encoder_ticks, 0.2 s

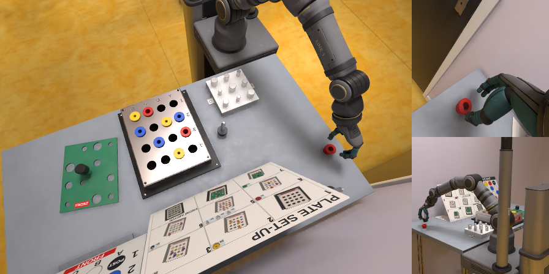R joints -8 39 -1 75 1 30 -1, 647 90 55, 0 0 -100, 99 13 0, 46, tips 12 10 104, 18 68 105, 3 68 105. Torso joints 493. Base. Camera 684 -367 660, -35 14 -93, 39 92 -1
1956,2489,2037,2900,2063,2384,2034,46,12,10,104,18,68,105,3,68,105,493,0,0,2048

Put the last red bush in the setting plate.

1956,2492,2037,2904,2063,2377,2034,46,12,11,104,18,68,105,3,68,105,493,0,0,2048
